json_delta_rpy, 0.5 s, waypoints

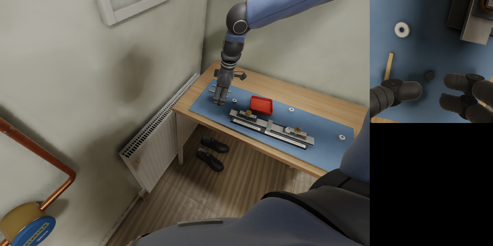R 664 -343 59, 0 1 -100, -84 55 1, 24, tips 0 -24 158, 15 24 159, -15 22 160. Base. Camera 143 -15 606, 60 -17 -78, -26 -96 1

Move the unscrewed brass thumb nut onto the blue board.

{"arm": {"position": {"x": -40.5, "y": -26.5, "z": 45.3}, "rotation": {"roll": 0.0, "pitch": 0.0, "yaw": -47.5}, "grip": 0.18, "thumb": {"thumb_x": 0.0, "thumb_y": -2.0, "thumb_z": 0.4}, "index": {"index_x": 0.0, "index_y": 0.1, "index_z": 0.9}, "middle": {"middle_x": 0.0, "middle_y": 2.5, "middle_z": 0.4}}}
